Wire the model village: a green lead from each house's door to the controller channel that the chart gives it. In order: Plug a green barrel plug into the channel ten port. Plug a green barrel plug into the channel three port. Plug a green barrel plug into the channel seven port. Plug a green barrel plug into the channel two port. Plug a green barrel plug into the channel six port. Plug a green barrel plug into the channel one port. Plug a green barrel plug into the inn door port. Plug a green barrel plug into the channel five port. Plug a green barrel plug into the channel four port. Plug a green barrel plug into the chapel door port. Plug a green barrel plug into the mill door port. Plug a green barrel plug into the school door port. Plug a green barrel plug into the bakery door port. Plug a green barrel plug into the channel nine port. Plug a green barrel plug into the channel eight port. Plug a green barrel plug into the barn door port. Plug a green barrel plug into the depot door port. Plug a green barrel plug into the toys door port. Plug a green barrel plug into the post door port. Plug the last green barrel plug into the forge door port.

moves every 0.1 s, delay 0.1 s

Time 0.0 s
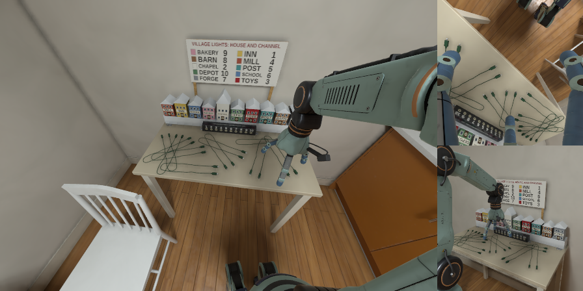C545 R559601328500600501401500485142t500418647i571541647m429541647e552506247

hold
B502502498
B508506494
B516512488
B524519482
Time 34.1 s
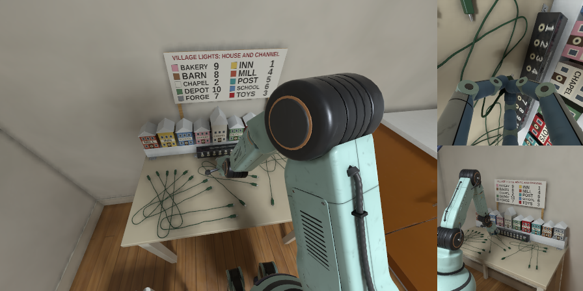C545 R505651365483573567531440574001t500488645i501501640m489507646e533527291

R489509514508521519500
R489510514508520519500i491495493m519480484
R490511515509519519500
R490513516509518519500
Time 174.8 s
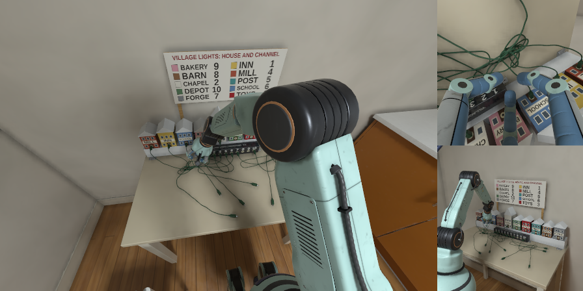C545 R475637365460590516425458551024t500480647i517510647m483510647e531529292

R511503491497468491500
R510504491496468492500
R510505491495468493500
R510506491494468493500
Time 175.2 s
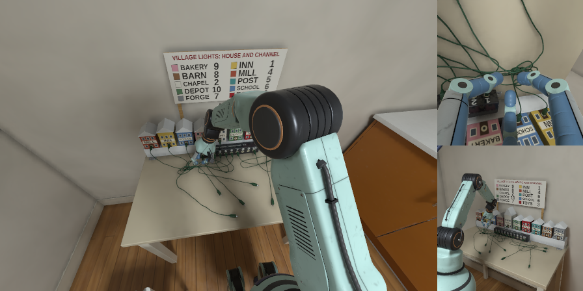C545 R480639360470595494405470511024t500480647i517510647m483510647e530533297

R509505491494469493500
R509506492493469494500
R509507492492469495500
R509509492491469495500
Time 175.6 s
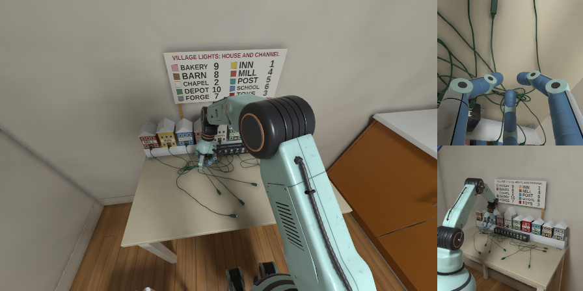C545 R484641356486595473408478467024t500480647i517510647m483510647e526542303

R509509491490469495500
R508510492488470495500
R508512492486471495500
R508514492485472495500
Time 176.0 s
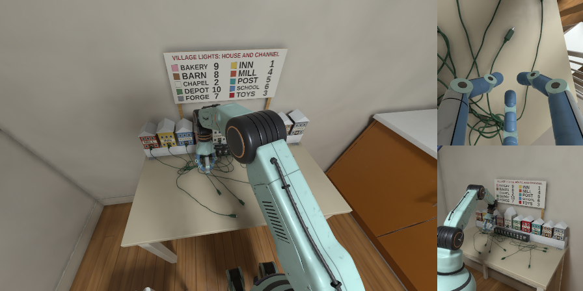C545 R489646351510589456430475434024t500480647i517510647m483510647e520554309

R508516491485474496500
R508519491486479496500
R508522492487485496500
R506520494491492497500
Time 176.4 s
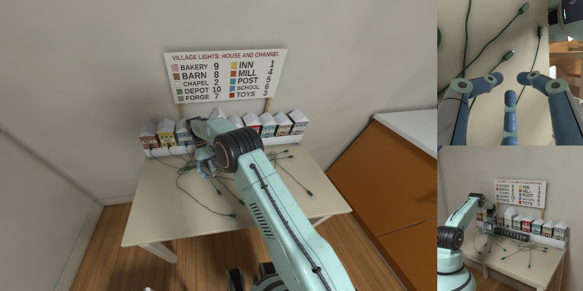C545 R493653347531577444452462421024t500480647i517510647m483510647e513570313

R504517496495497498500
R501509498
R500503499
hold
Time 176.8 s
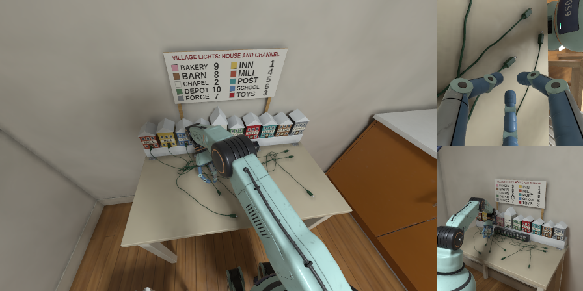C545 R494658346534574442453460421024t500480647i517510647m483510647e512575314

R500500500
R501501499
R508505491499501499500
R514510483498501498500
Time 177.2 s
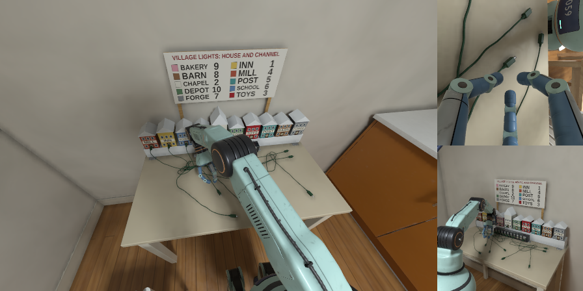C545 R496659344534573441453460422024t500480647i517510647m483510647e513573314

R515513482498501498500
R513515485498501499500
R509516489498501499500
R506515492499501499500
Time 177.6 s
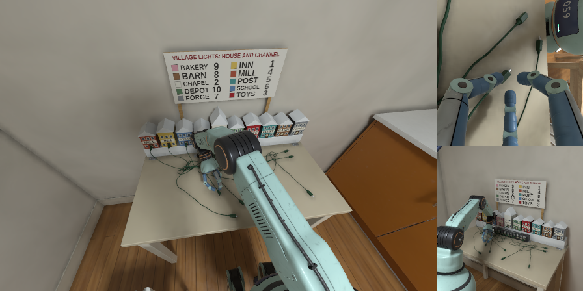C545 R501665338535571439450458424024t500480647i517510647m483510647e514571314

R504513496
R502510498
hold
hold
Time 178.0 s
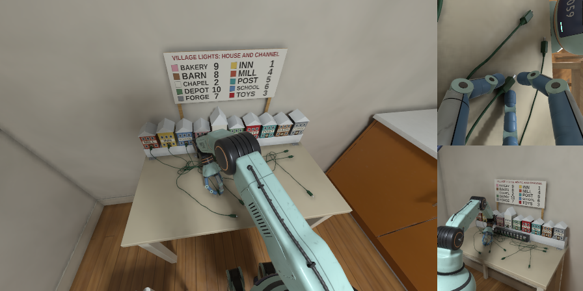C545 R502669337535571438450459424021t500483645i517510647m483510647e515572315

R499503499t500496502
Rt500495502
Rt500500502i496498500m505497500
R499503498t500501502
R498503498t500501502i496498500
Rt500501500i495497498m505496497
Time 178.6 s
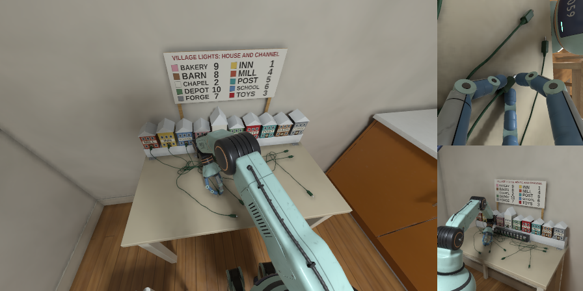C545 R502669336535571438450459424014t500487645i514508647m486509647e514572314

Rt500508495i486492491m516490490
Rt500514491i479488485m523486483
Rt500512493i485491489m519487487
Ri490494494m517486488
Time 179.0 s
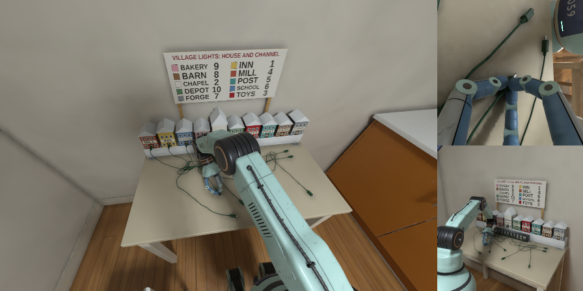C545 R502669336535570438450458424004t500489644i505503641m490509645e514573315

R500500500t500512493i490494494m518485487
R499495500t500513493m518484486
R498489501
R498483503t500511494i495497497m514486489
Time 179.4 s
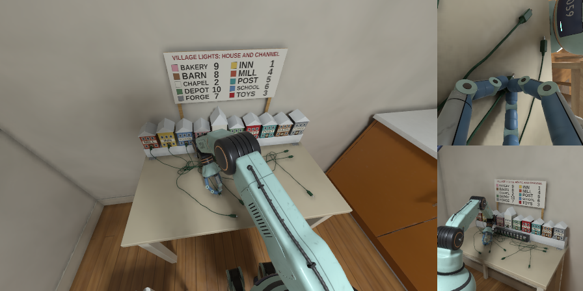C545 R502667336535571438450458424002t500488644i503502640m490508646e515571314

R499480503t500508496i499500500m510488492
R499487502t500507496i500501500
Ri501501501m509487492
hold
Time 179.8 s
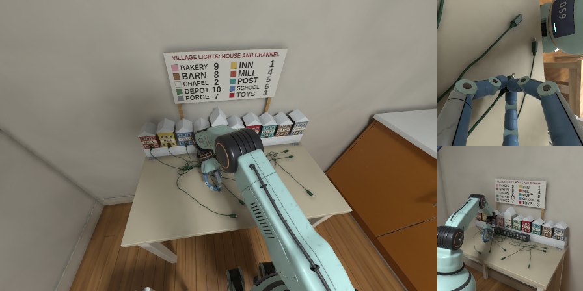C545 R501662337535571438450458424004t500487644i504502641m490508646e515568313

hold
R500498500t500509496i499499500
R500492500501500500500t500512494i495497497m513485489
R499486501502498501500t500513493i494496496m514484488
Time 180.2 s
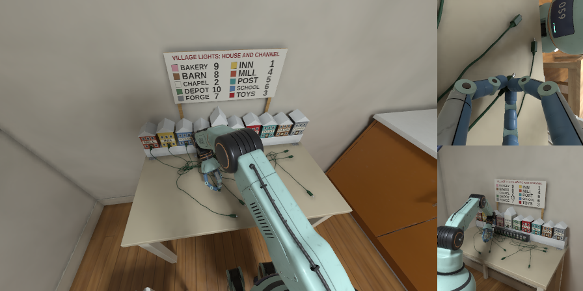C545 R501660337535571439450459424004t500487645i504502641m489507646e515567313

R497482504506492499500t500514493i494496496m515484488
R495481506510485497500m515483488
R494483507512479496500
R493485508512475494500t500516491i495496496m516482486
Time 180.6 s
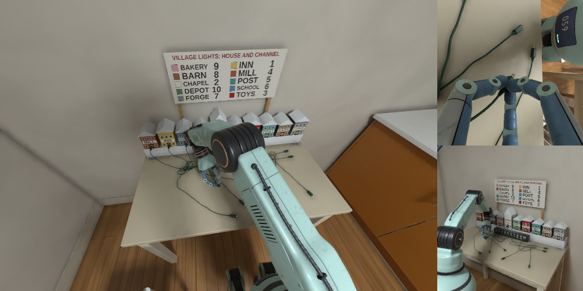C545 R500653340548577457466471411003t500487645i503501640m489507646e512558307

R493488509512473493500t500518490i492495495m519481484
R493490509511473493500t500520488i490493493m521479481
R493491509510472493500t500521487m523479480
R494492510509472493500
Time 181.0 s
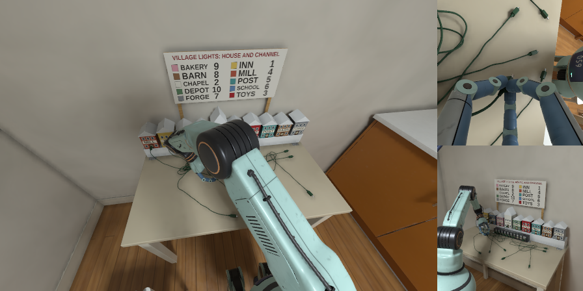C545 R497648345566575493503488401002t500488645i502501640m489506646e505551298

R494493510507472493500
R494494511506471492500
R494495511506471492500
R493495512505471492500t499522486i492494494m522478480
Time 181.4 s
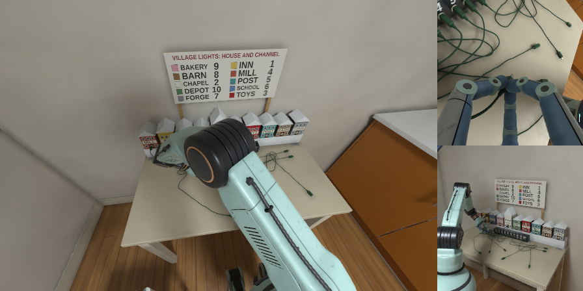C545 R495645351569566530544494410002t500488645i502501640m489506646e502546291

R493495513503471492500
R494496514503471492500t499520487i495496496m520479482
R494497514502472492500t499522486i493495494m522478479
R494497515501472492500t499522486i493495495
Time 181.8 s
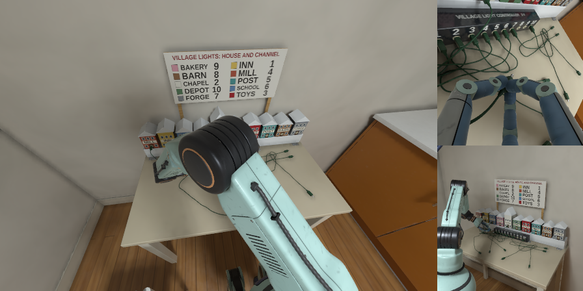C545 R491643358557557560577490437002t500488645i502501640m489506646e503542287

R494497517500471492500t499522486m522477479
R494498518500471492500t499521487
R494499520500472492500
R493500522499471492500t499521487i494495496
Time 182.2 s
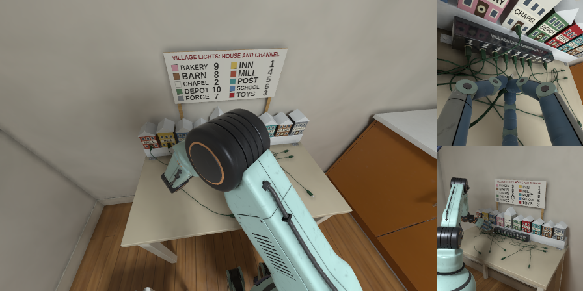C545 R488642366533551579594479475002t500488645i502501640m489506646e507538287

R493501524499471491500
R492501526499471491500t499521486i495496496
R492503528499473491500t500520489i485492488m527485480
R493506529500474490500
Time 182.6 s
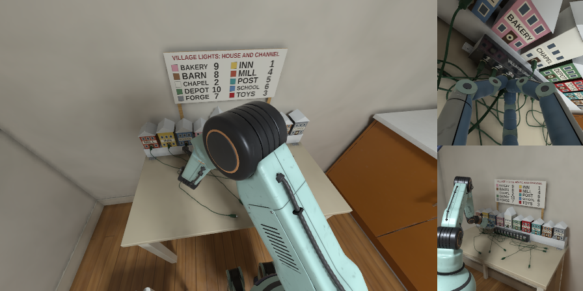C545 R483643377504550586592465516001t500488645i502501640m489507646e514537292

R494509530501480492500
R494510529501486494500
R495509523i487492489m522481481
R498507516501498500500t500498503i507504507m499495502
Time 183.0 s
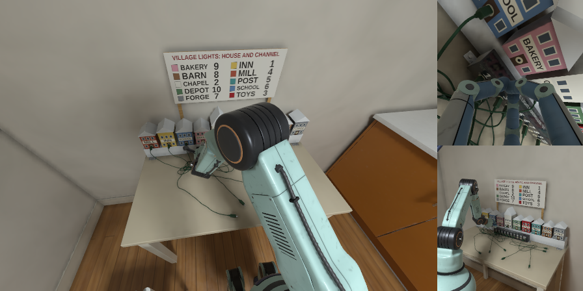C545 R480647388490550586583456535000t500491644i499500639m494509645e516542298

R500504508t500499503i507503507
R500501503t500501502i506503507m501494501
Rt500505500i502501504m504494499
Rt500506499m505496499
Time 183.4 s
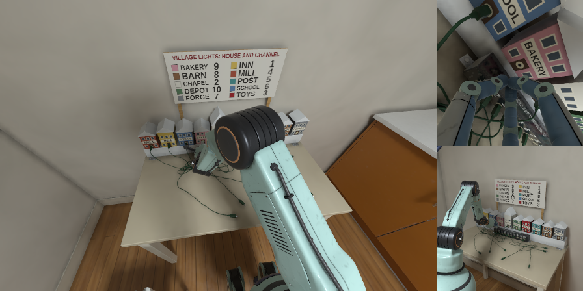C545 R480648391490549587583456535001t500490647i506503647m492505648e516544300

Rt500504498i496498498m506496497
Rt500506497i493497496m508496496
R500499498t500505498i494497497m507496496
R501495491t500500498i499500498m502499497
R503490482t500493499i507504499m494503498
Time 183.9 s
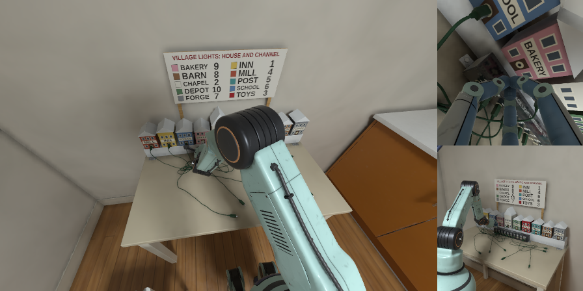C545 R480647390490549587583457535000t500492647i506503647m493504648e516543298

R506487471t500489499i511507499m490506499
R509488462m490506500
R512491455i507504501
R513495453
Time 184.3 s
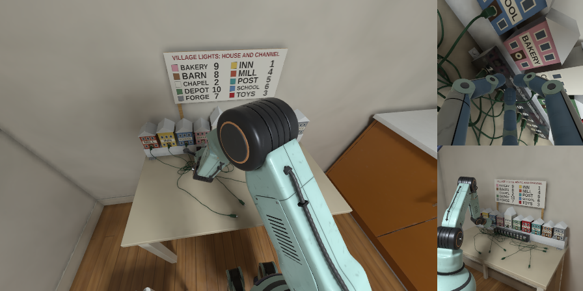C545 R483642376489549587583457535020t500481646i515509646m485509646e518533291

R511498461
R508500471
R505501485
R502501496
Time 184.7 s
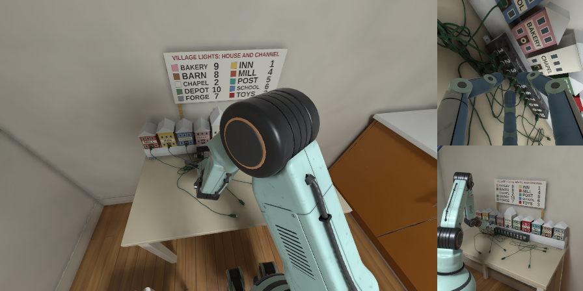C545 R488641360489549587583457535023t500480646i517510647m482510646e519529286

hold
hold
R492504504496499499500
R484509508492498499500
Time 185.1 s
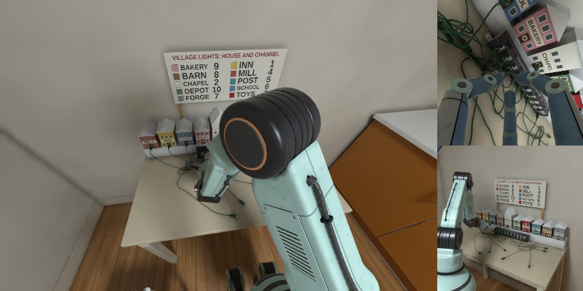C545 R487642360490550586583457535023t500480646i517510647m482510646e519530286

R483512511490497499500
R485512512491497499500
R490510511494498499500
R495507509
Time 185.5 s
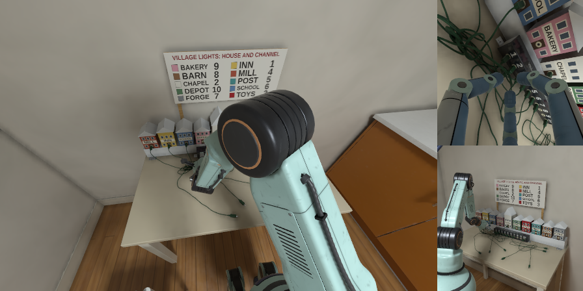C545 R480647365488560579581460543023t500480646i517510647m482510646e518532289

R498504505499500500500
hold
hold
R500500500
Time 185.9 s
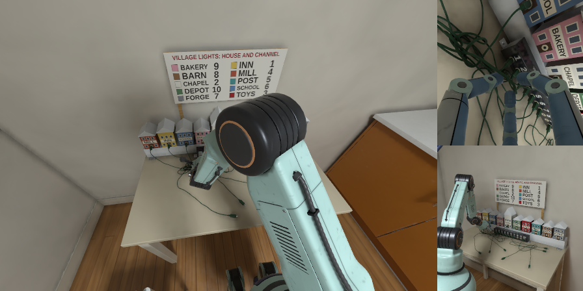C545 R480649367488562578581461544023t500480646i517510647m482510646e517533290

R500500500t500504500i496498500m504498500
R500499498
R501497497t500504500i495498500m504498500
Rt500504501i495497500m504498500
R500499499t500504501i495497500m504498500
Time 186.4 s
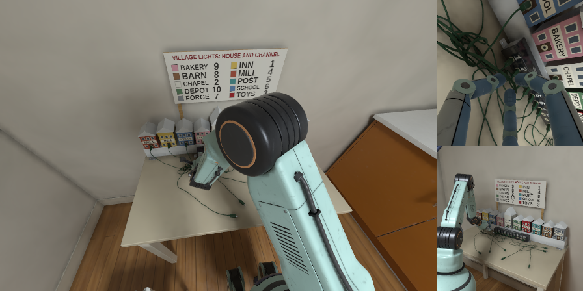C545 R480648366488562578581461544015t500485646i513508647m486508646e518532289

Rt500504500i495497500m504498500
Rt500506500i495497500m504497500
Rt500506500i495497500m504497500
R500499499t500505500i495497500m504497500
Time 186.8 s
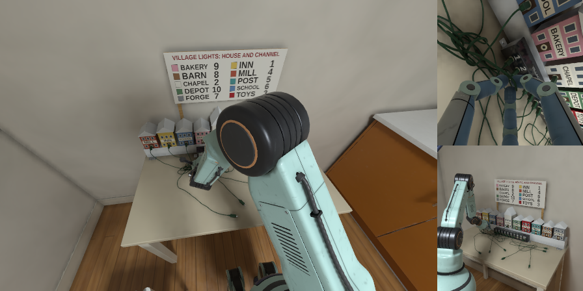C545 R480648366488562578581461544003t500491647i507504647m491505647e518532289

R500495497t500506500i494497500m505497500
R501489494t500507499i494496498m505497499
R502481489t500508499i494496498m506497499
R503477483t500507498m507496498
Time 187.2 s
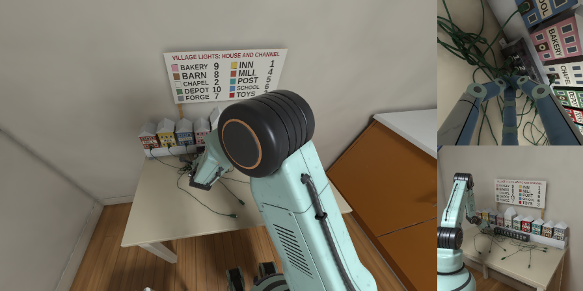C545 R480644364487562578580460544000t500493649i506504649m492504648e520528285

R503476475t500507496i491494495m507496496
R504478468t500512494i486491492m512492493
R505485465t500516492i481488488m517490489
R504491467t500517491i480487487m518489488
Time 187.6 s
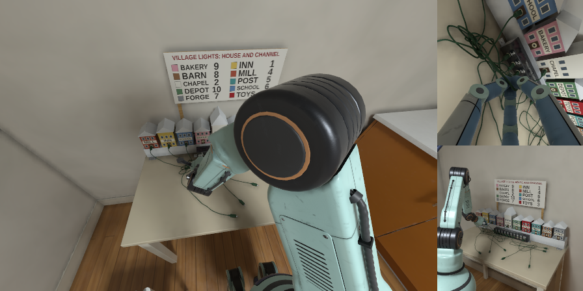C545 R481634352487561578581461544000t500494649i505505649m494504649e525520275

R502496480
R501499493i481487486
hold
hold
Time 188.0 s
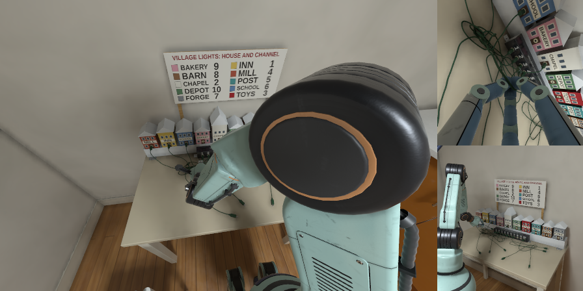C545 R482633345487561578581461544000t500495649i504505649m494504648e526518272

hold
hold
hold
R501505496496502500500
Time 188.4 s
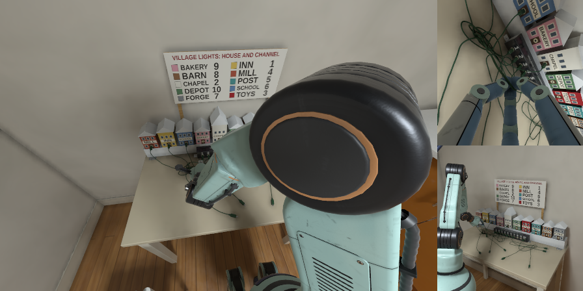C545 R482633345487562578581461544000t500495649i504505649m494504648e526518272

R501511493491505499500
R499517494490505499500
R497522495490505500500
R493526492489506500500
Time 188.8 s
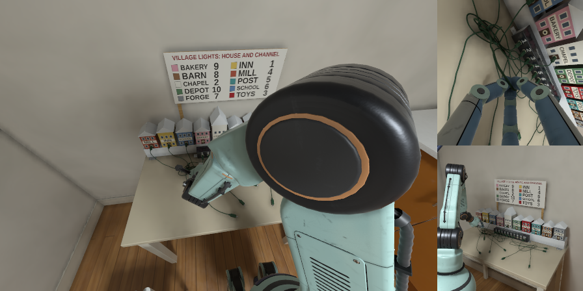C545 R482639342493570571583465544000t500495649i504505649m494504648e523520274

R487530486489506499500
R481534481490505499500
R478535477490505499500
R478534476490505500500
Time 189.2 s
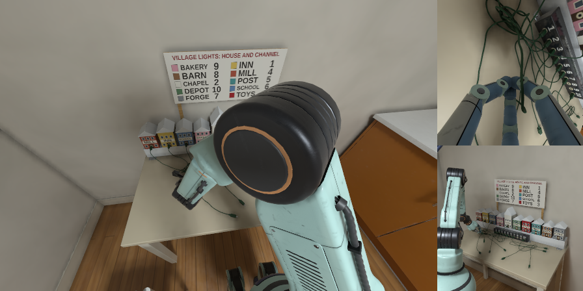C545 R476653335499580559586471541000t500495649i505505649m494504648e512527278

R479529479490505500500
R484522484
R488516489
R494508495
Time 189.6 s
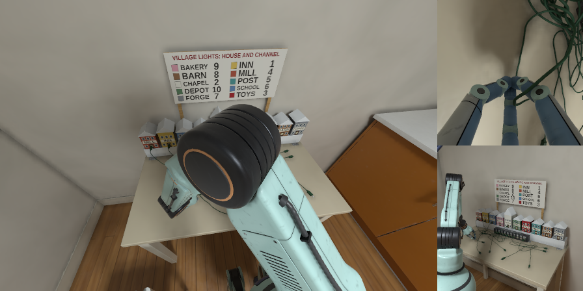C545 R468664326503586550588474539000t500495649i505505649m493504648e504534279

hold
hold
R501500500
hold
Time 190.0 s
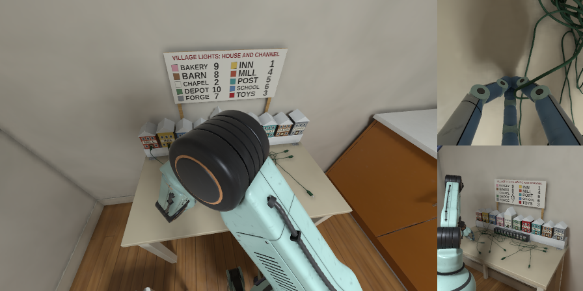C545 R467666326502586550588475539000t500495649i505505649m494504648e503534279

hold
hold
hold
Rt500511493i486489489m514492490
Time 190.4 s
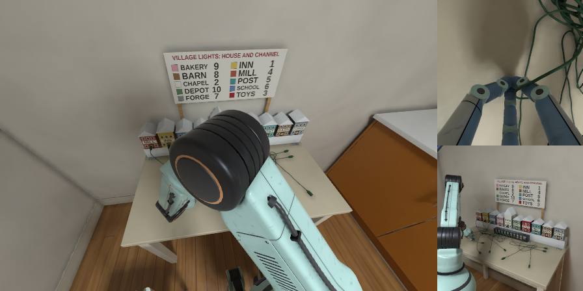C545 R467666326502586550588475539000t500495649i505505649m493504648e503534279

Rt500495498i500498495m500500496
Rt500485499i514506497m488507498
Rt500482499i516508498m485509499
Rt500485499
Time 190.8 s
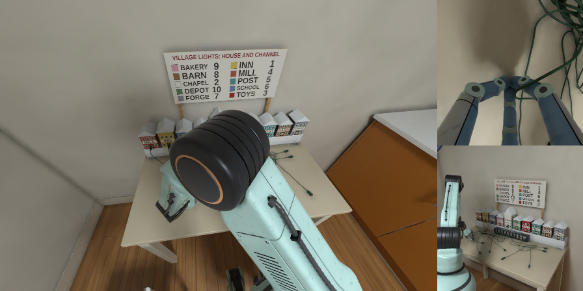C545 R467666326502586550588475539010t500486647i510506646m489507646e503534279

hold
hold
hold
hold
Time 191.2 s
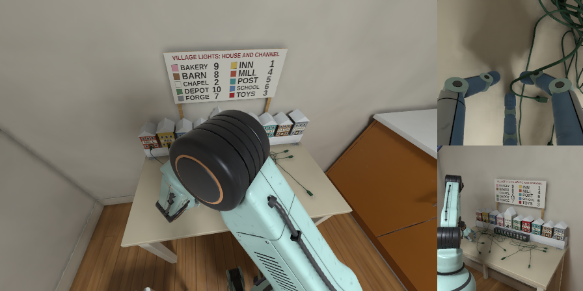C545 R467666326502586550588475539033t500475646i521513646m478513646e503534279

hold
R500499500
R500498499
R500495497
R500493495499500500500
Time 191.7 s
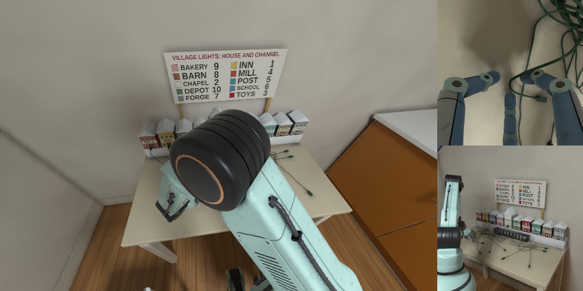C545 R467665325502586550588475539034t500475646i521513646m478513647e504533278

R500489493
R499485492
R499480489
R499478486
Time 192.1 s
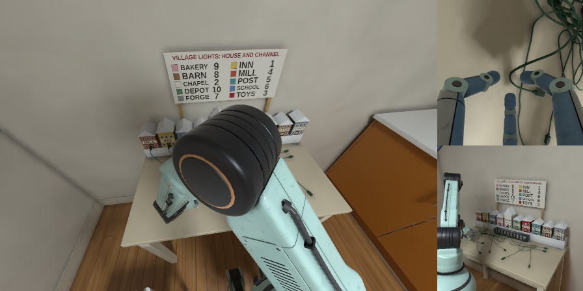C545 R467659322502587550588475539034t500475646i521513646m478513647e507528274

R500481489503506498500
R499486494508514495500
R499491499510518493500
R501492502511519493500
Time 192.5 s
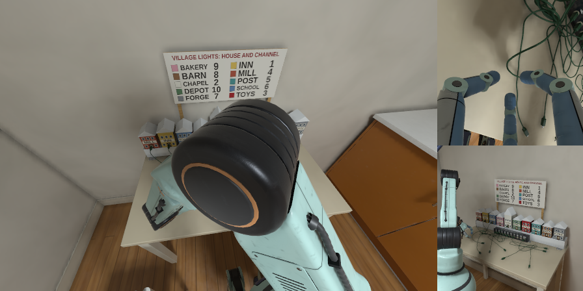C545 R467652318513582555592469525034t500475646i521513646m478513647e504528270

R503493505511518493500
R503495507511518493500
R502497508511519493500
R502498509511519493500
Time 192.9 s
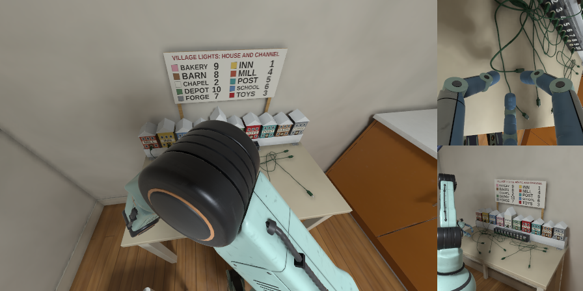C545 R469649321537571560591458494034t500475646i521513646m478513647e495536270

R503498509509514495500
R504498510505507497500
R504499507
hold
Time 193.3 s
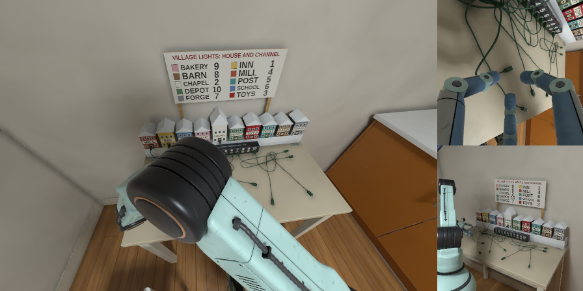C545 R471648325552562559585454474034t500475646i521513646m478513647e491541272

hold
R512505508501506499500t500502500i499499500m502499500
R525511516502512498500t500504500i496498500m504498500
R528515518501512498500
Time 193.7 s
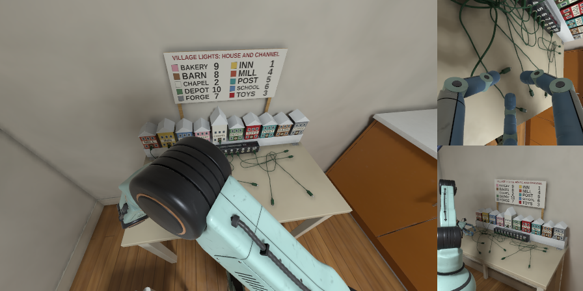C545 R475649328556560557583453468032t500476646i521512646m479512647e491544276

R525517516501512499500i497498499m503498499
R521519513502511499500t500509496i488493494m512493494
R517521510501510499500t500503499i496497498m504497498
R513522508501509499500t500507497i491494496m510494496
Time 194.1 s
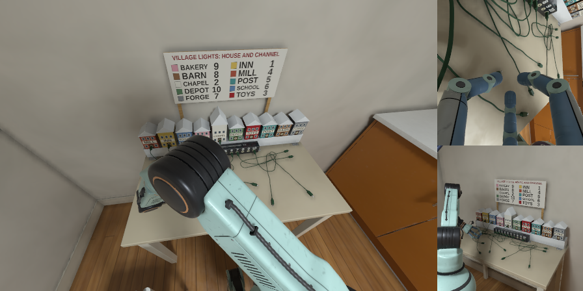C545 R486657334566558547575453453015t500483644i513508644m487508644e491551284

R508521505501508499500t500495502i506503503m495503503
R504520503t500501500i499499500m501499500
R502517501t500496503i507504504m493504504
R501513500501500500500
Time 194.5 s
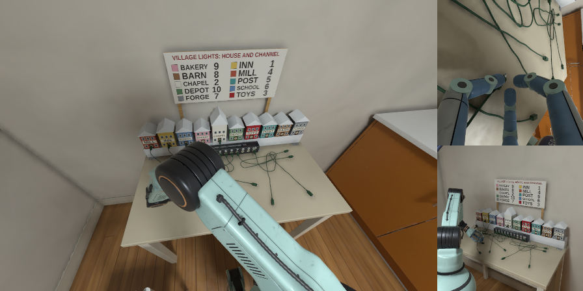C545 R489666336571557541569452446015t500483645i513507644m487507644e489559288

R500510500
R500506500500500500500
Rt500497501
hold
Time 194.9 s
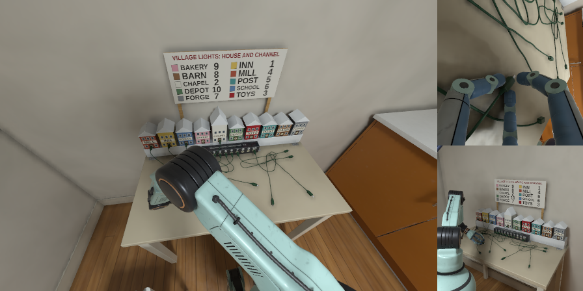C545 R489669336571557541569453445021t500484645i517510647m483510647e488561288

Rt500495502
Rt500501502i495497500m505497500
R502502499t500502502
R503503499t500502501
Rt500503498i493496496m508496496
